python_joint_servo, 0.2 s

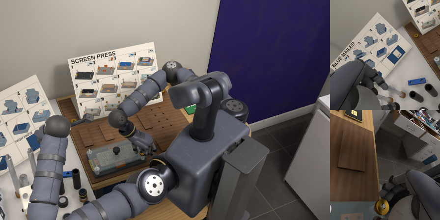R joints 90 10 -104 102 116 -100 -127, 334 -40 70, 0 -1 -100, -78 -63 0, 35, tips 15 20 125, 24 70 125, 7 70 125, -10 41 65, -21 40 58. L joints 128 84 -92 128 97 -84 32, 400 310 321, -1 0 -100, -97 25 0, 14, tips 15 -27 124, 15 -67 125, 6 -43 74, -10 -40 66, -21 -39 60. Torso joints 644. Base. Camera -383 739 1311, 46 -57 -68, -73 -67 7
right.servo_j([1.565, 0.178, -1.810, 1.783, 2.026, -1.738, -2.220])
right.gripper.move(0.035)
right.move_thumb(0.015, 0.020, 0.125)
right.move_index(0.024, 0.070, 0.125)
right.move_middle(0.007, 0.070, 0.125)
right.move_ring(-0.010, 0.041, 0.065)
right.move_little(-0.021, 0.040, 0.058)
left.servo_j([2.231, 1.471, -1.598, 2.235, 1.690, -1.468, 0.553])
left.gripper.move(0.014)
left.move_thumb(0.015, -0.027, 0.124)
left.move_index(0.015, -0.067, 0.125)
left.move_middle(0.006, -0.043, 0.074)
left.move_ring(-0.010, -0.040, 0.066)
left.move_little(-0.021, -0.039, 0.060)
torso.move(0.644)
base.move(0.000, 0.000, 0.000)

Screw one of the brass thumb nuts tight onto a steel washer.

right.servo_j([1.566, 0.179, -1.810, 1.784, 2.025, -1.737, -2.219])
right.gripper.move(0.032)
right.move_thumb(0.015, 0.023, 0.124)
right.move_index(0.023, 0.070, 0.125)
right.move_ring(-0.010, 0.041, 0.066)
right.move_little(-0.021, 0.039, 0.059)
left.servo_j([2.231, 1.470, -1.598, 2.235, 1.689, -1.468, 0.554])
left.move_thumb(0.015, -0.026, 0.124)
left.move_middle(0.006, -0.043, 0.073)
left.move_little(-0.021, -0.039, 0.059)
